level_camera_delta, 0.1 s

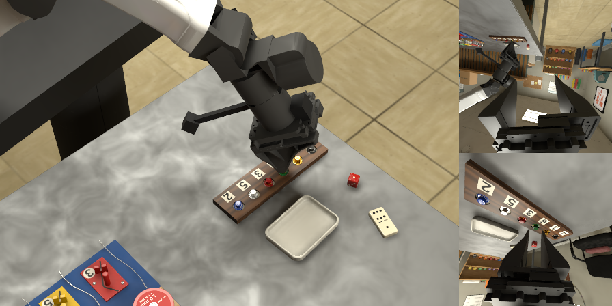R 71 919 732, 48 87 -10, 20 0 98, 24. L 47 783 1068, 44 39 -81, 81 22 54, 75. Camera 952, -1 78 63, 100 1 0

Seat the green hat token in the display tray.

R497475500500500501500 L500500500
